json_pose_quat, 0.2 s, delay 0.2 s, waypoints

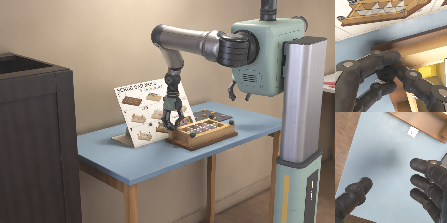R 365 -375 1015, 1 0 -100, 94 34 1, 50, tips 0 -35 144, 23 33 147, 0 34 146, -23 33 146. L 534 -24 919, -1 0 -100, -51 -86 1, 23, tips 0 14 144, 23 2 140, 0 -26 147, -23 2 140. Base. Camera -780 1721 1638, 59 -76 -28, -79 -61 -1
{"right": {"position": [0.365, -0.375, 1.015], "rotation": [0.004, 0.574, 0.819, 0.002], "gripper": 0.050, "thumb": [0.000, -0.035, 0.144], "index": [0.023, 0.033, 0.147], "middle": [0.000, 0.034, 0.146], "ring": [-0.023, 0.033, 0.146]}, "left": {"position": [0.534, -0.024, 0.919], "rotation": [0.002, 0.965, -0.264, -0.004], "gripper": 0.023, "thumb": [0.000, 0.014, 0.144], "index": [0.023, 0.002, 0.140], "middle": [0.000, -0.026, 0.147], "ring": [-0.023, 0.002, 0.140]}, "base": [0.000, 0.000, 0.000]}

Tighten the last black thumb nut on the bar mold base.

{"right": {"rotation": [0.008, 0.573, 0.820, 0.001], "gripper": 0.051, "thumb": [0.000, -0.036, 0.144], "index": [0.023, 0.032, 0.146], "ring": [-0.023, 0.032, 0.146]}, "left": {"position": [0.534, -0.019, 0.919], "rotation": [0.001, 0.965, -0.263, -0.006], "gripper": 0.027, "thumb": [0.000, 0.015, 0.143], "index": [0.023, -0.003, 0.141], "middle": [0.000, -0.031, 0.147], "ring": [-0.023, -0.003, 0.141]}}
